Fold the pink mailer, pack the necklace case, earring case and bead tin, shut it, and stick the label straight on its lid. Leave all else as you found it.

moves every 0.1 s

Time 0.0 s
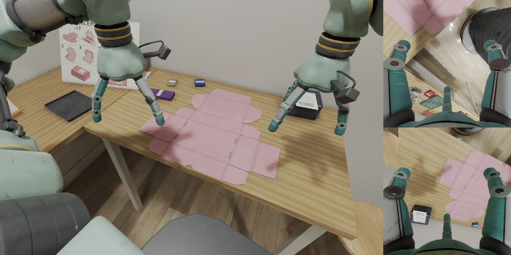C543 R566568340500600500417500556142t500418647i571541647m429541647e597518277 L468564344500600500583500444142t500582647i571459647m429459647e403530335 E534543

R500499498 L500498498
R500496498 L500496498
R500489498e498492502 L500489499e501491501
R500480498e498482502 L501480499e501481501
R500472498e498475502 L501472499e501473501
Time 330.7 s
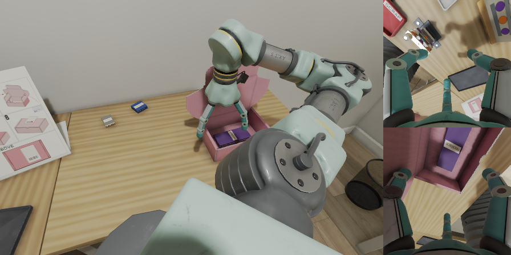C546 R523599359500600500521500402142t500420646i569539646m431540647e589560348 L382597229500600501402500483086t500551647i543475647m456474647e386536159 E440546

R427491471500517500500t500499499
R427494468500516501500
R428497465500516501500t500501501
R429498465499516501500t500502501e415449533
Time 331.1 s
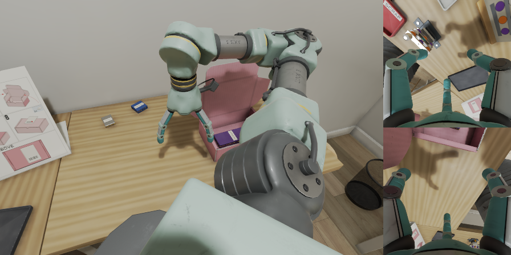C546 R495596347501600501500501400142t500420646i569539646m431540647e565548366 L382597229500600501402500483086t500551647i543475647m456474647e387536158 E440546

R432499471499517501500
R436499485499519501500
R446500513499521501500
R455500541499523502500
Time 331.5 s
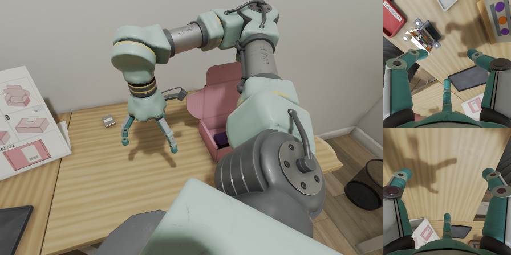C546 R474596345501600500477501403142t500421646i569539646m431540647e539535373 L382598229500600501401501483086t500551647i543475647m456474647e387536159 E440546

R461500562500523502500
R462500569500521501500e478497502
R461503569500519501500e469494501
R460507567501517500500e462497501
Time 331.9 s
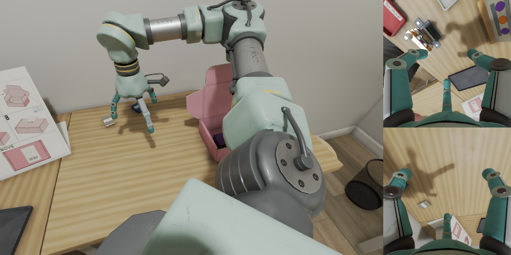C546 R461597365500600499456499410142t500421646i569539646m431540647e531535373 L382597229500600501401500483086t500551647i543475647m456474647e387536158 E440546

R461515565501516500500e457505501
R462522564501516500500e453511500
R463530563501516501500e448515498
R465534559501515501500
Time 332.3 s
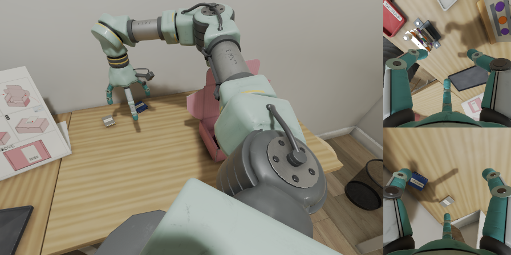C546 R448604387501600499439499421142t500421646i569539646m431540647e516537373 L383598229500600501401500483086t500551647i543475647m456474647e387536158 E440546

R472530548502512501500
R480522534502509501500
R490511519
hold
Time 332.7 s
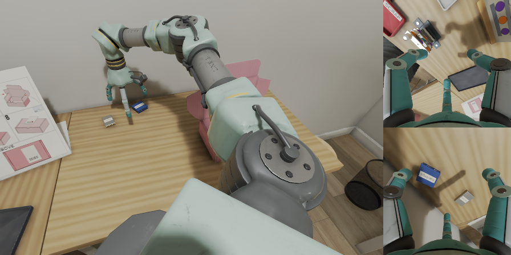C546 R439613402500600500430500429142t500421646i569539647m431540647e503542371 L383598229500600501401500483086t500551647i543475647m456474647e387536158 E440546

hold
R501499499500500500500
hold
hold
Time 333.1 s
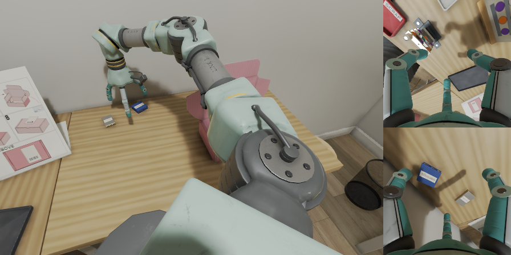C546 R439613402500600500429500429142t500421646i569539647m431540647e502543371 L383598229500600501402500483086t500551647i543475647m456474647e387536158 E440546

hold
R499509505
R498519511500499500500
R498527512
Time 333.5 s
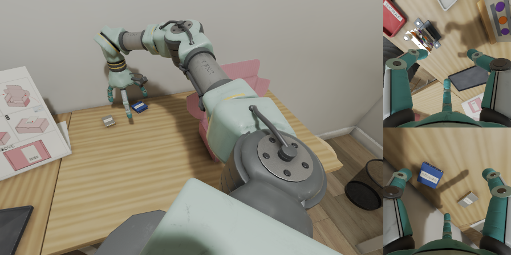C546 R438618404500600500430500429142t500421646i569539647m431540647e500545371 L383598229500600501402500483086t500551647i543475647m456474647e387536158 E440546

R498528508
R500527503
R501524500
R501515499
